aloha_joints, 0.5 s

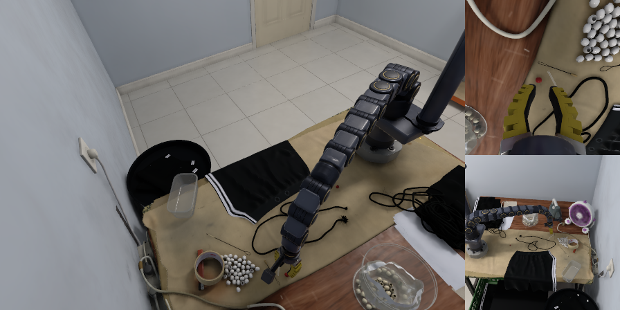R joints -17 30 -4 3 -1 24 9, 566 232 52, 10 4 -99, 28 -96 -1, 22. Camera 740 438 802, -22 -64 -74, -89 43 -11
[-0.299, 0.530, -0.063, 0.046, -0.010, 0.420, 0.149, 0.25]

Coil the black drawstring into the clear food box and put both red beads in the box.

[-0.282, 0.561, -0.082, 0.007, -0.023, 0.449, 0.046, 0.23]
